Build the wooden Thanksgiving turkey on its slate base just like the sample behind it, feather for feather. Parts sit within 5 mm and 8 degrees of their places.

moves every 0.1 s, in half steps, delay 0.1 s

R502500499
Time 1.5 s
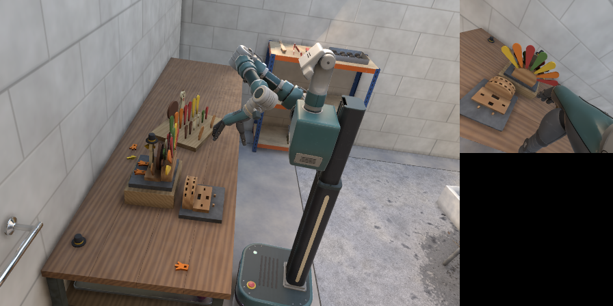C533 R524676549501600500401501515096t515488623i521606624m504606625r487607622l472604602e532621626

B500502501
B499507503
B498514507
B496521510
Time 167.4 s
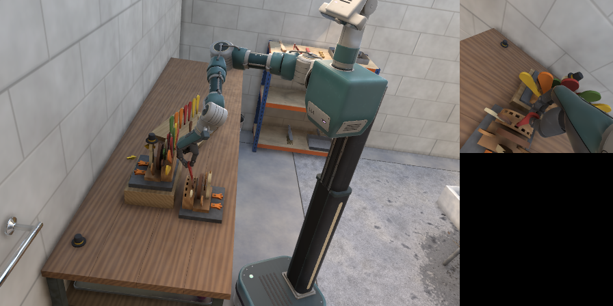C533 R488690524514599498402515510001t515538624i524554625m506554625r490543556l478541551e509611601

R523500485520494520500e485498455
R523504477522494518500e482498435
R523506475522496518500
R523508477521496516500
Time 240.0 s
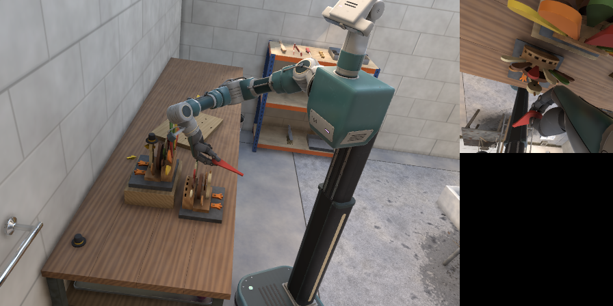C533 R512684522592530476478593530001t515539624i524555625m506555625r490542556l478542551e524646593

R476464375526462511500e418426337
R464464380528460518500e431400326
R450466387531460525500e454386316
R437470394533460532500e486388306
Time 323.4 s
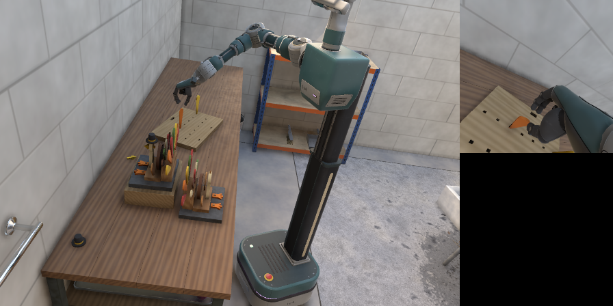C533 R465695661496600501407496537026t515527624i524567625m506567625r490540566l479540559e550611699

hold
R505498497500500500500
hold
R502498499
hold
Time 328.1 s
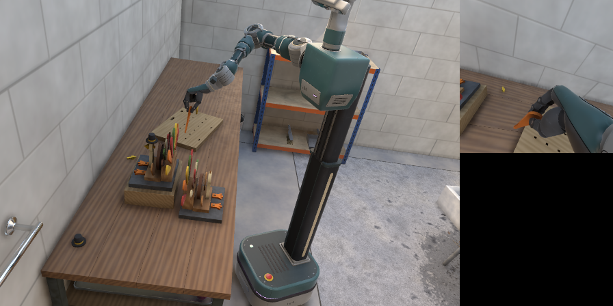C533 R480685618479591465405490530001t515537624i525552626m506554625r490543556l478542551e546613696

R540504397469492514500
R536504398469490514500
R536508398472492513500i496489495
R534508397472492513500
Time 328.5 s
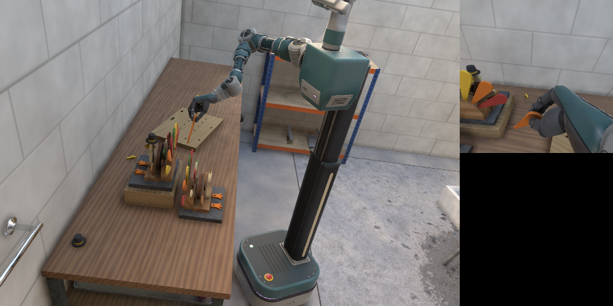C533 R486685600473581448405486527001t515537624i525552626m506554625r490543556l478542551e541619691

R534512395474492514500
R531516394476492512500e463562438
R526518395479494509500e463562430
R518522403484496506500e469558430
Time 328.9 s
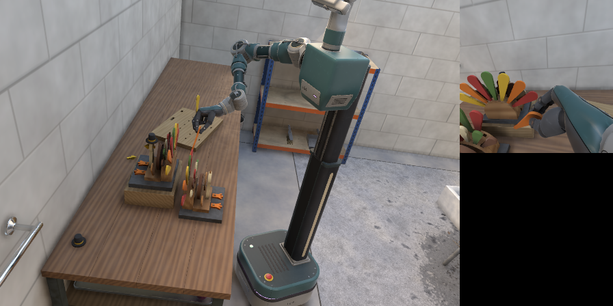C533 R492687578470568433405483525001t515537624i523552626m506554625r490543556l478542551e534631681

R509526422488498505500e481552439
R503524443493498504500e488538453
R497520464
R499514481
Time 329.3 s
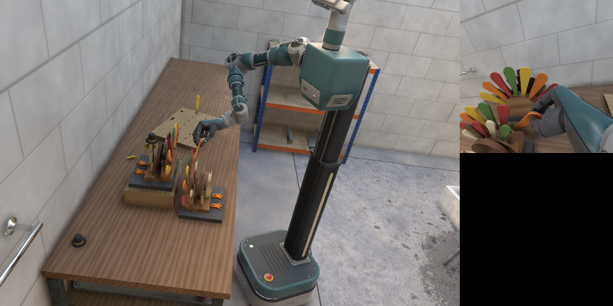C533 R494691562469561427405482525001t515537624i523552626m506554625r490543556l478542551e529642668

hold
R503500497
hold
hold
hold
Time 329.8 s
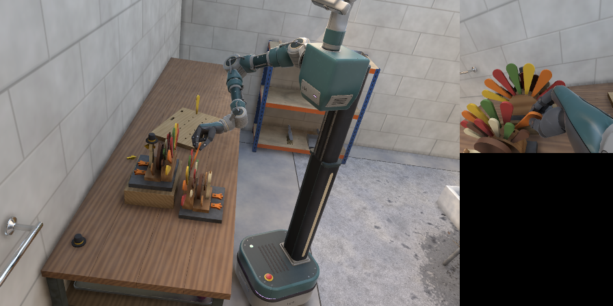C533 R493693559469560426405482524001t515537624i523552626m506554625r490543556l478542551e528643665

R506506493496502499500
R509512490494504498500e512524493
R509514488494504500500e514528493
R506510491e513522497
R502506494e510516501
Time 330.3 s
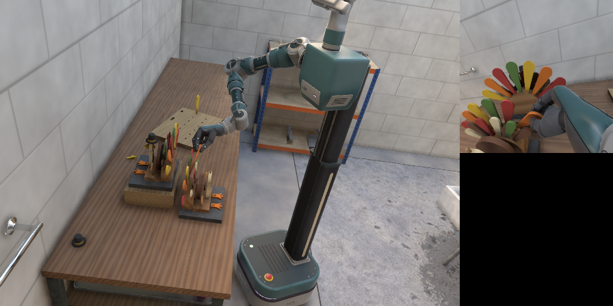C533 R494695558468558425405483527001t515537624i523552626m506554625r490543556l478542551e530647664

R501504496e512514503
R507504496e512514503
R511502497501500498500e511510505
R506504502500496494500
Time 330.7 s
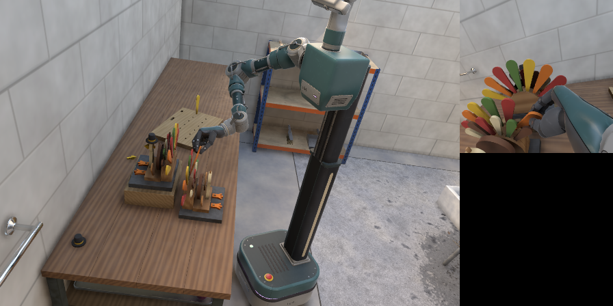C533 R494696557468558425405483527001t515537624i523552626m506554625r490543556l478542551e532650664

R495502505501490490500
R485498502508490486500
R481490495514490485500
R479484484519490484500
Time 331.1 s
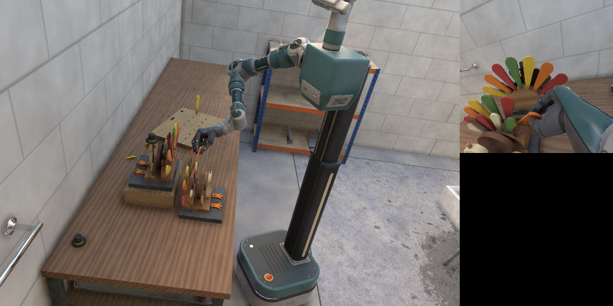C533 R494697558475561425403488522001t515537624i523552626m506554625r490543556l478542551e532648666

R479482480521490485500
R481482478518492486500
R485484479515492490500
R491490487
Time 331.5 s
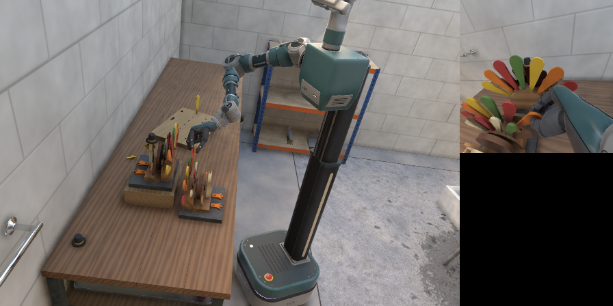C533 R489694554487572432401496515001t515537624i523552626m506554625r490543556l478542551e525641663

R497494495505498497500
hold
R504498499500500500500
R502500499
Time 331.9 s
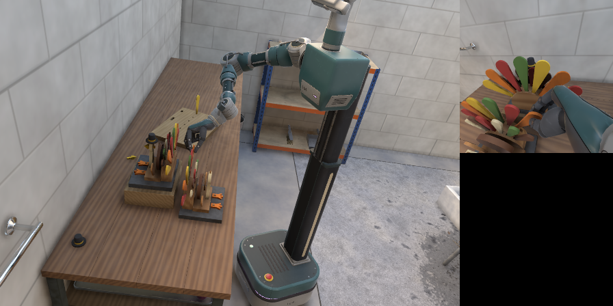C533 R488693553491575435401499513001t515537624i523552626m506554625r490543556l478542551e523639661

R502500499
hold
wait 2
R503502497
R502504494
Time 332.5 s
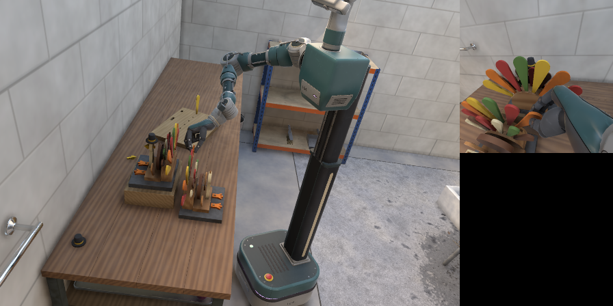C533 R488693553491575434401499513001t515537624i523552626m506554625r490543556l478542551e523639661

hold
hold
R503498497
hold
hold
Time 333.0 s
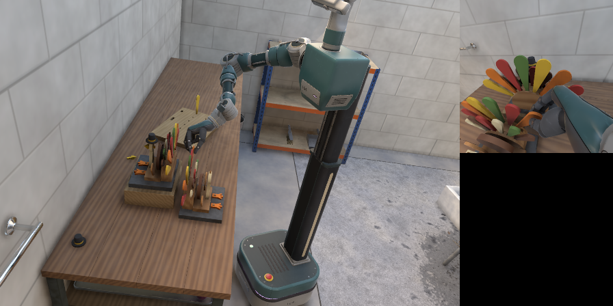C533 R488694552491575434401499513001t515537624i523552626m506554625r490543556l478542551e523640660

hold
R503504495
R503510490
R503514488
R501510490t503515495i499492497m500494497e496502491
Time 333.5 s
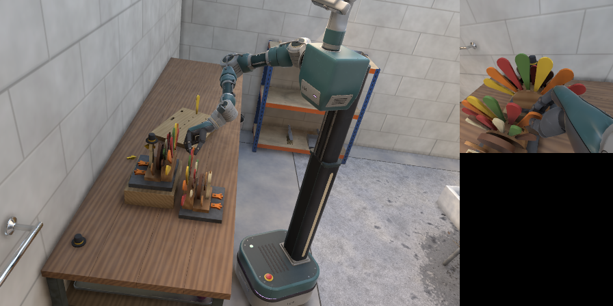C533 R488695551491575434401499513001t515537624i523552626m506554625r490543556l478542551e523640659

R502506492t501505499i500497499m500498499e496498493
Rt500499500i500501500m500501500
Rt500499500
Rt500499500i500502500m500502500
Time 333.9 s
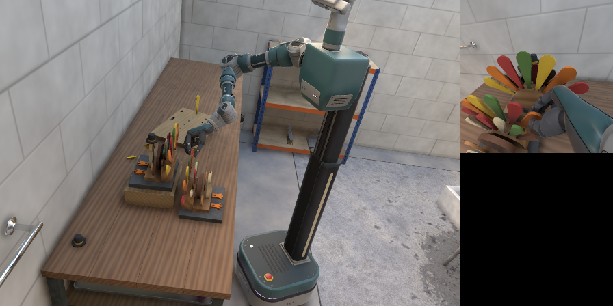C533 R488696550490575434401499513004t514536625i524554626m506555625r490543556l478542551e523641658

Rt500498500i500502500m500503500
Rt500495500i499507500m500506500r500499501l500499501
Rt500492500i500511500m500508500r500499502l500500503
Rt501495500r500498506l500499504
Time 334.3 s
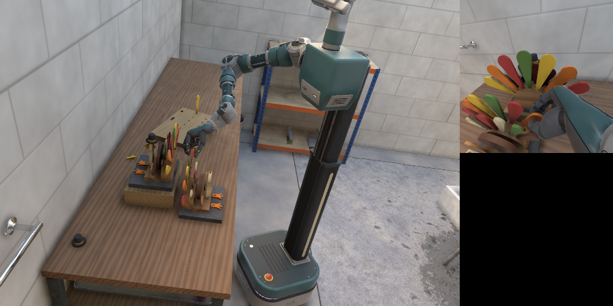C533 R488697550491575434401499513012t514532625i523558626m506560625r490542556l478542552e523641658

Rr500499504l501498506
Ri500501500m500502501r500499507
Rl500500502
Rm500501500r500499503l500500502
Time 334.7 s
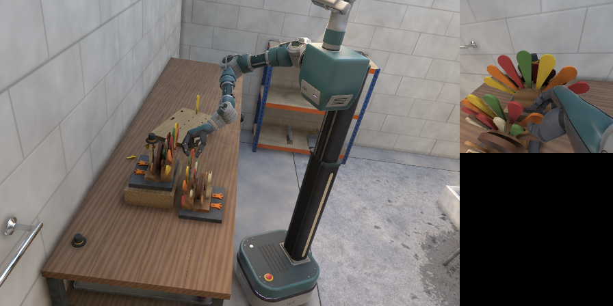C533 R488697550491575434401499513022t515528625i523565626m506565625r490541563l478540558e523641658

Rr500500502
Rl501499502
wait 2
R505480514t500498500i500502500m500502500
R508462533
R509442558502502501500
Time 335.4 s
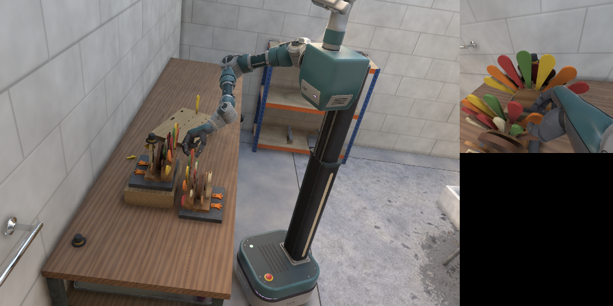C533 R488696551491575435401499513023t515528625i523565626m506566625r490540566l479539560e523640659

R510438577504502499500
R507442595509502498500e530436583
R505456605511502499500e539432585
R504468609513504499500
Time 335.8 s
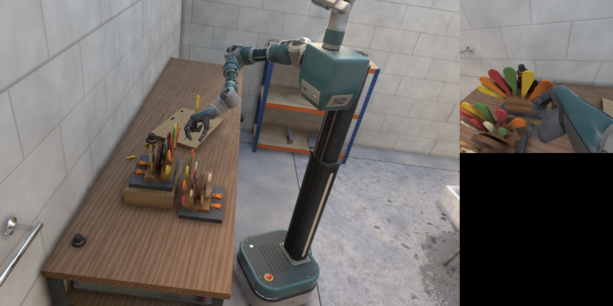C533 R489685566490577437401499514026t515526625i523567626m506567625r490540566l479539560e527631673

R503476611513504499500
R501482612515506498500
R499486612515506498500
R499490612518506496500
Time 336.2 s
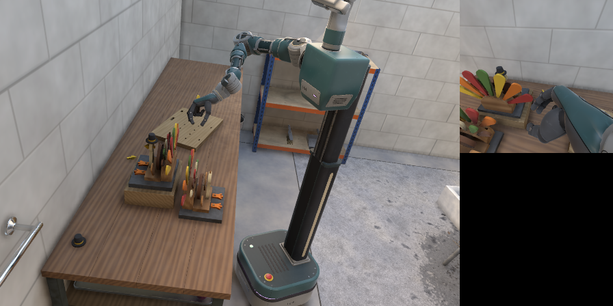C533 R489679589489582444402498517026t515526625i523567626m506567625r490540566l479539560e538619689

R500494614518506496500
R500496614519506497500
R500498614519508497500
R497498611519508497500
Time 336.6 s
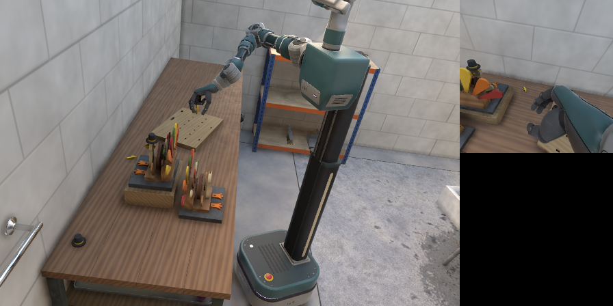C533 R489678612488589455402498521026t515526625i523567626m506567625r490540566l479539560e552610700

R497500611519508497500
R496502613520508495500
R498504613520508495500e557474519
R498506613520506495500e552478514
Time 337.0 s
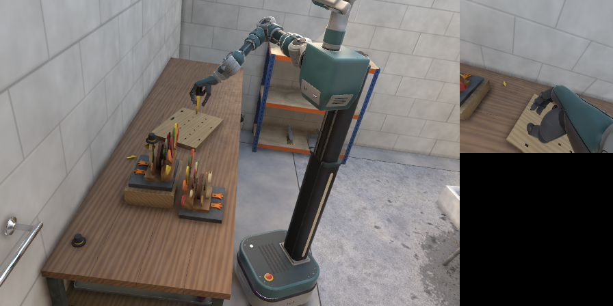C533 R488679635489594468404497526026t515526625i523567626m506567625r490540566l479539560e564603705

R498508613520506495500e545482510
R496508613518508495500
R497510611518508496500
R497512611518506496500
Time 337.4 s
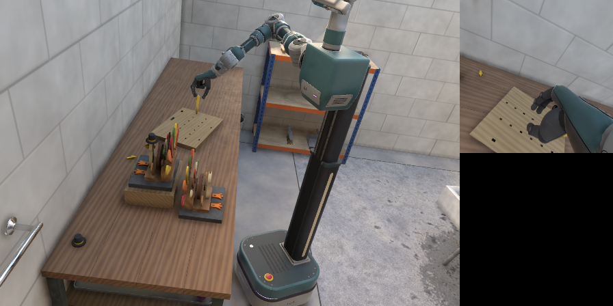C533 R487681659491598481405497530026t515526625i523567626m506567625r490540566l479539560e574599708

R497514611516506496500
R495516612514506495500
R495520612514506495500
R495526611513506497500
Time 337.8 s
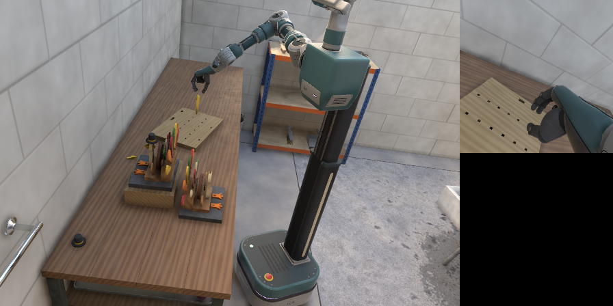C533 R485684682493599491406497534026t515526625i523567626m506567625r490540566l479539560e578595708

R497532605511504497500
R497540586509504498500
R497544564507502498500
R497540532
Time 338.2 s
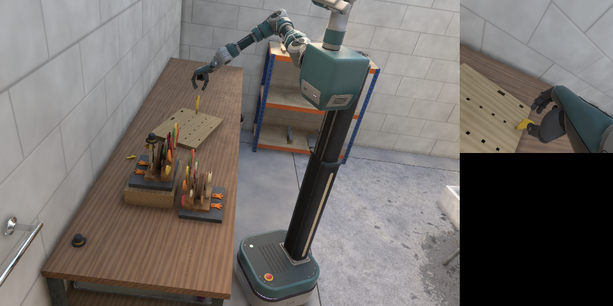C533 R484690704495600499407496537026t515526625i523567626m506567625r490540566l479539560e576595708

R499530512
R502516499
hold
hold
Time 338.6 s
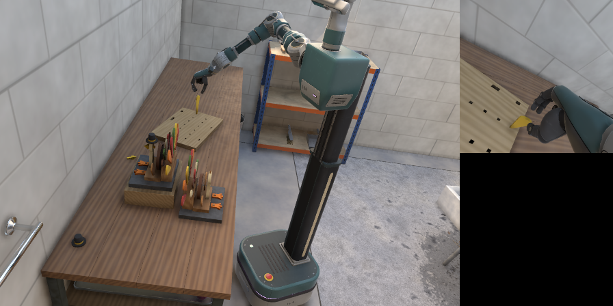C533 R483697708496600500407496537026t515526625i523567626m506567625r490540566l479539560e573597708

hold
hold
R501528498502502501500
R501556498t500503500i500498500m500497500
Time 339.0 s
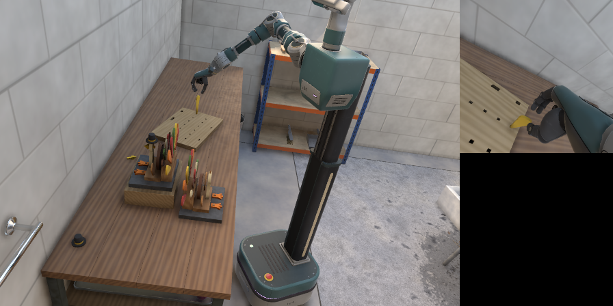C533 R483697708496600500407496537026t515526625i523567626m506567625r490540566l479539560e573597708

R499564498t500506499i500497499m500498499r500500499l500500499
R498546499t500502500i500498500m500498500r500499500
R501524498
hold
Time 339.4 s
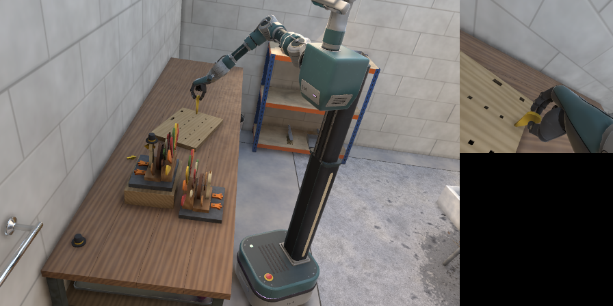C533 R483708709496600501408496538020t515530624i523565625m506565625r490540566l478539559e567602706

Rl501500501
Rt500503500i500496500m500498500r500501500
Rt500505500i500494500m500495500
Rt500506500i500494500
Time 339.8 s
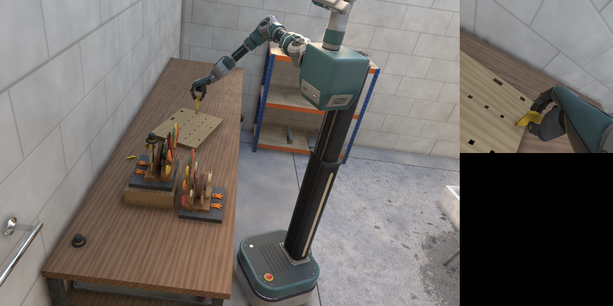C533 R483708708496600501408496538016t515531625i523562626m506563625r490540566l479539560e566603706

Rt500505500i500494500m500495500
Rt500505500i500494500m500495500
Rt500505500i500493500m500495500
Rt500505500i500494499m500495500
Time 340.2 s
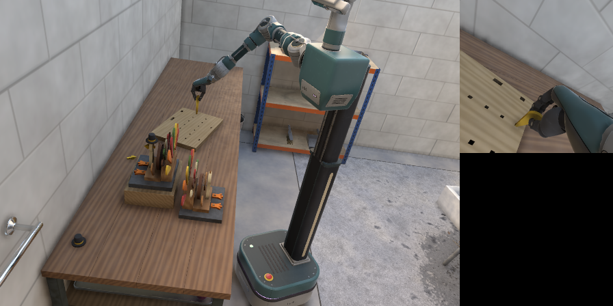C533 R483708708496600501408496538005t515536625i524556626m506557625r490540566l479539560e566603706

Rt500500499i500498499m500495500
Rt500507498i499495498m500498499l500500499
Rt501515495i498492497m500496497r500500497l500500498
Rt502523491i497489496m500494495l500500497
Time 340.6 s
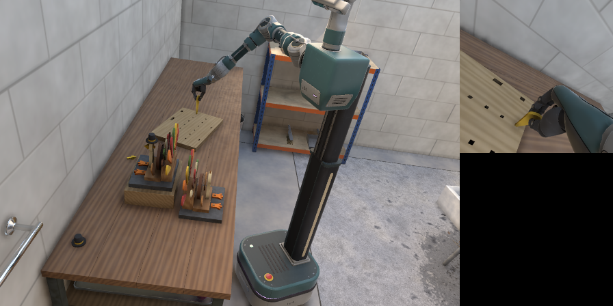C533 R483708708496600501408496538002t515536625i524553626m506555626r490540566l479539559e566603706

Rt503522491i497488495m499492495r500500497
Rr500500497l501501497
Rm499491496r500500497
Rr500500497l501501498
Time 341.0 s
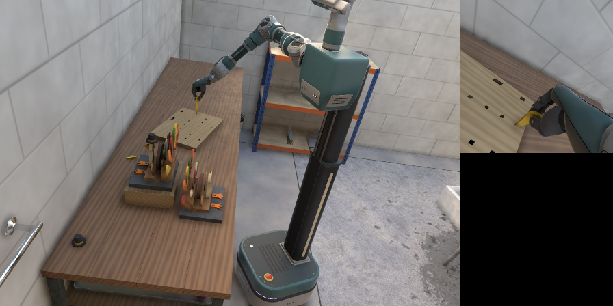C533 R483709708496600501408496538001t515538624i524553626m506555625r490540562l479540556e566603706

Rr500500497l500500498
hold
Rr500501497l500500498
R502478499
R502442499
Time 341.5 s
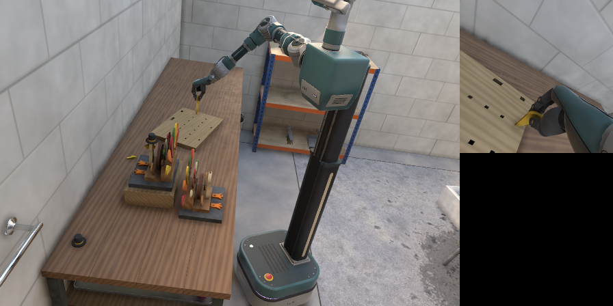C533 R483708708496600501408496538001t515538624i524553626m506555625r490541558l479540553e566603706

R500416485498498499500r500501499l500501499
R491414462494496500500e533476507
R481430433487494501500
R473448408482492499500r499501499l500501499
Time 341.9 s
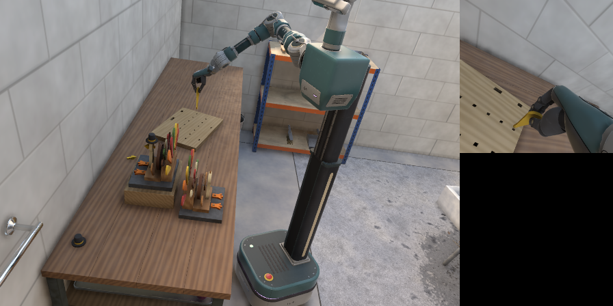C533 R482693704496600498407497537001t515538624i524553626m506555625r490542557l478541552e573598708

R475466392480492499500
R477480384478490498500
R482490381477490500500
R487498378476490498500
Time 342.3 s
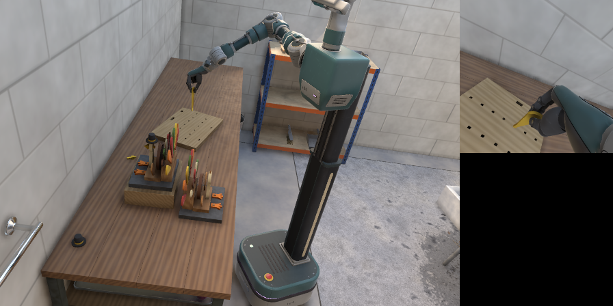C533 R477687682497599484405502531001t515538624i524553626m506555625r490542556l478542551e571598707

R494502378474490497500
R497504379474490497500
R503506381474490497500
R508506380474490495500
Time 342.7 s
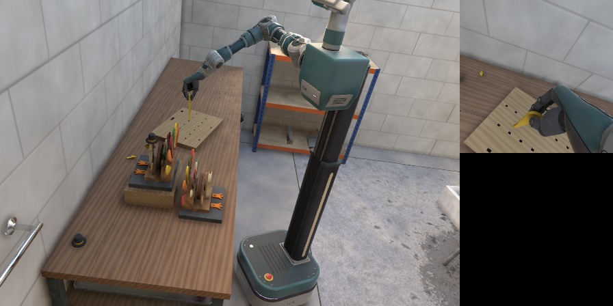C533 R475687657501594467403509523001t515538624i524553626m506555625r490542556l478542551e564602705

R514502379472490495500
R518496380472490495500
R524490382472490495500
R527482383472490495500
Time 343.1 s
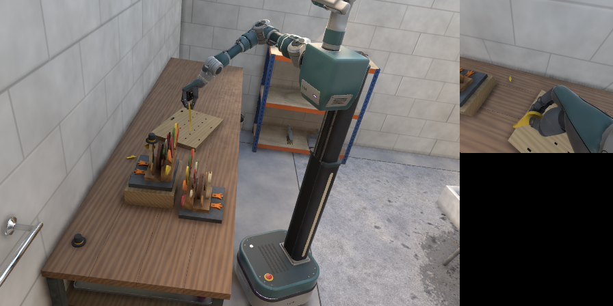C533 R477687633507587450402516514001t515538624i524553626m506555625r490542556l478542551e557607703

R531474386470490496500
R532466390470490496500
R534456395470490496500
R537444400468490496500e482502491
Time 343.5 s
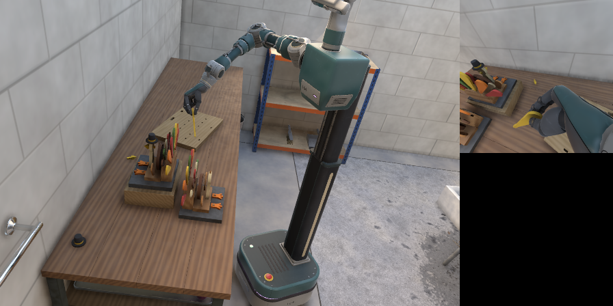C533 R483681610514575435402521503001t515538624i524553626m506555625r490542556l478542551e552611700

R540432407468490497500
R539422415468492497500
R541416424467494499500
R541408434466494501500t504521491r500501500
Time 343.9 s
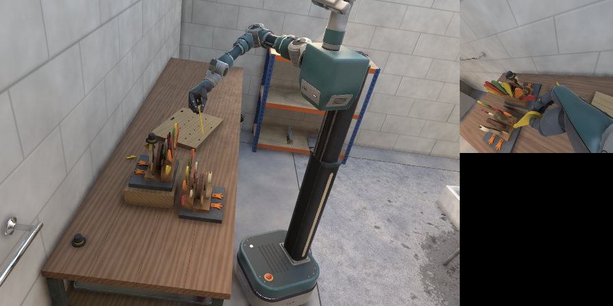C533 R491667592520559421403523492001t515538624i524553626m506555625r490542556l478542551e549611698

R539412446468496502500
R534426459468498502500
R528454472472502503500
R521484485476502504500
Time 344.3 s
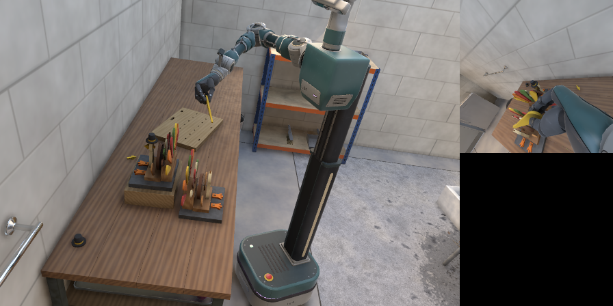C533 R497650582521540411403519486001t515538624i524553626m506555625r490543556l478542551e550610699

R519504491482502504500
R514510495489502501500
hold
hold
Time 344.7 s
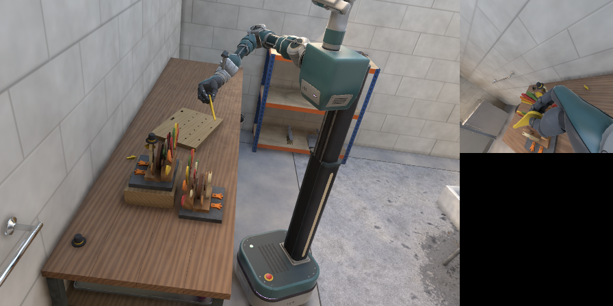C533 R499650581518531407402516486001t515538624i524553626m506555625r490543556l478542551e552612699

hold
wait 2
R507502498
hold
hold
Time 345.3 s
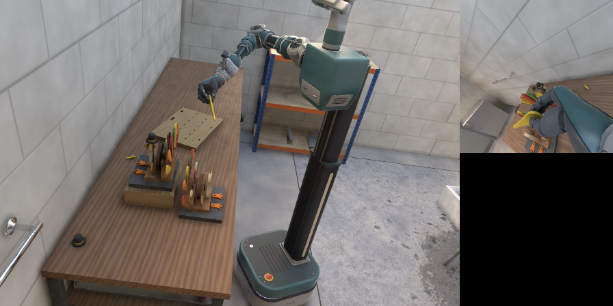C533 R499650581518531407402516486001t515538624i524553626m506555625r490543556l478542551e552613700

hold
R502502499
R502508499e501504502
R504518499e502514501
R504528499e501528502
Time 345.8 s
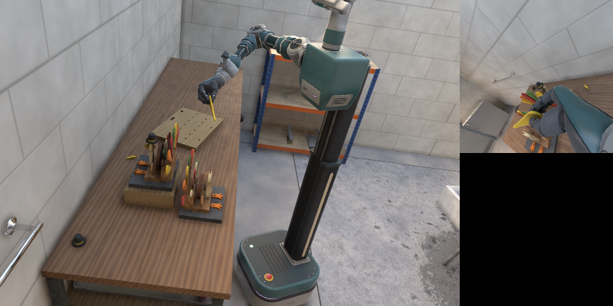C533 R500651581518531407402516486001t515538624i524553626m506555625r490543556l478542551e552613699

R504540499e502538501
R502550499e502546501
R504552499e502546501
R505554497e502548501
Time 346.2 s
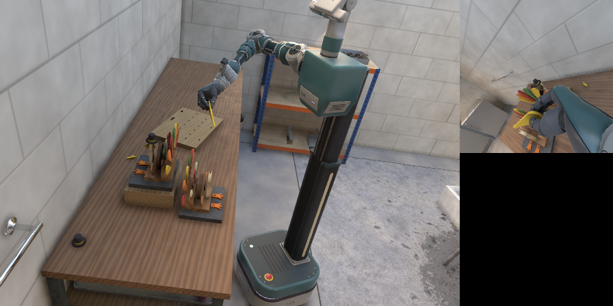C533 R500659581518531407402516486001t515538624i524553626m506555625r490543556l478542551e552621699

R505546497t505521492i496487495m499491495e502544501
R502540499e502538501
R502532499e501532502
R502536499e501536502
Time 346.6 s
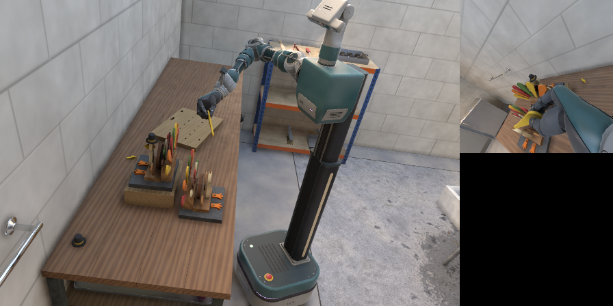C533 R500668581518531407402516486001t515538624i524553626m505554625r490543556l478542551e552630699

R504546499e501544502
R504550499e502548501
R504548499e502548501
R502546499e502546501
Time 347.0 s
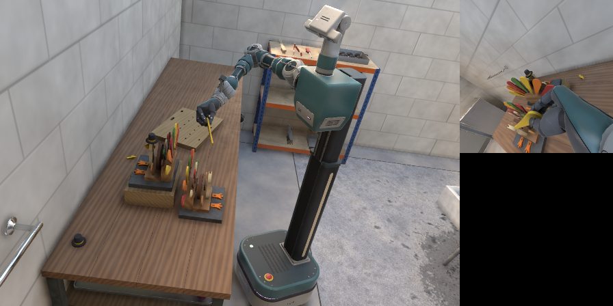C533 R500677581518531407402516486001t515538624i523553626m505554625r490543556l478542551e552639699

R502544499e502542501
R502540499e502538501
R502534499e502534501
R504534499e502532501
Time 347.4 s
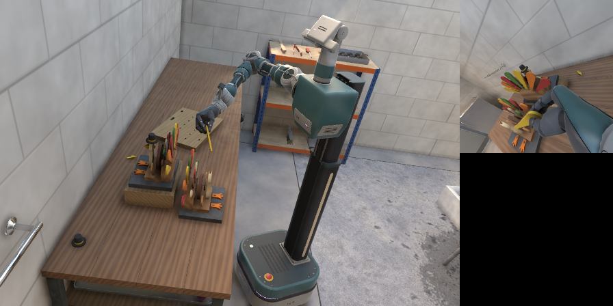C533 R500686581518531407402516486001t515538624i523553626m505554625r490543556l478542551e552647699

R504530499e501530502
R502538499e502538501
R502538499e502538501
R504536499e500534500
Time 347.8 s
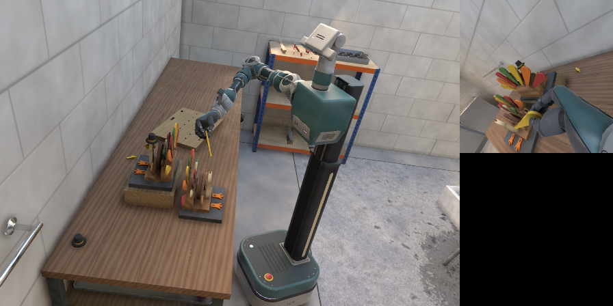C533 R500693581518531407402516486001t515538624i523553626m505554625r490543556l478542551e552655699

R502536499e500536500
R502542499e502542501
R502542499e502540501
R502530499e501530502
